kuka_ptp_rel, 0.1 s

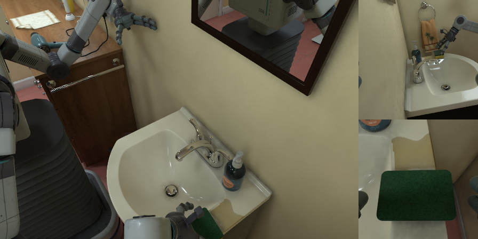R joints -22 32 61 104 -112 75 -124, 388 -661 49, 66 -4 -75, -6 -100 -1, 115, tips 0 -67 145, 12 65 147, -12 65 147. L joints 42 7 -8 106 95 -86 37, 568 -1 280, -7 -100 -7, -97 8 -21, 126, tips 0 75 145, 12 -74 147, -12 -74 147. Torso joints 238. Camera 192 -834 735, 39 57 -72, 82 -57 0

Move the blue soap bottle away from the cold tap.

R: PTP_REL {A1 1.40, A2 0.57, A3 0.50, A4 -0.53, A5 1.80, A6 1.08, A7 -1.57}
R: GRIP(114.1)
L: PTP_REL {A1 -0.12, A2 0.00, A3 -0.01, A4 -0.12, A5 0.00, A6 0.00, A7 -0.17}
SET_torso({t1 1.0})
